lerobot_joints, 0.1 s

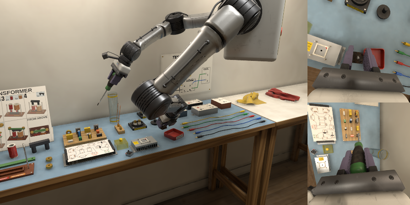R joints 88 4 -112 76 58 -48 -149, 629 87 1125, 53 23 -82, 77 -54 34, 29. L joints 42 31 -101 108 -5 -57 -101, 380 44 913, 57 -33 -75, -49 -87 0, 28. Torso joints 719. Base. Camera -58 1043 1398, 41 -85 -32, -90 -43 -2
{"right_j1.pos": 87.5, "right_j2.pos": 3.8, "right_j3.pos": -112.2, "right_j4.pos": 75.9, "right_j5.pos": 58.1, "right_j6.pos": -48.5, "right_j7.pos": -148.8, "right_grip.pos": 31, "left_j1.pos": 41.8, "left_j2.pos": 31.5, "left_j3.pos": -101.4, "left_j4.pos": 108.0, "left_j5.pos": -5.2, "left_j6.pos": -57.5, "left_j7.pos": -101.5, "left_grip.pos": 30, "t1.pos": 718.8, "forward.pos": 0.0, "left.pos": 0.0, "turn_left.pos": 0.0}

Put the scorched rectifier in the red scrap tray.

{"right_j1.pos": 87.5, "right_j2.pos": 3.8, "right_j3.pos": -112.2, "right_j4.pos": 75.9, "right_j5.pos": 58.0, "right_j6.pos": -48.4, "right_j7.pos": -148.7, "right_grip.pos": 0, "left_j1.pos": 37.3, "left_j2.pos": 24.6, "left_j3.pos": -100.1, "left_j4.pos": 106.8, "left_j5.pos": -8.7, "left_j6.pos": -67.3, "left_j7.pos": -98.4, "left_grip.pos": 0, "t1.pos": 718.9, "forward.pos": 0.0, "left.pos": -0.1, "turn_left.pos": 0.0}
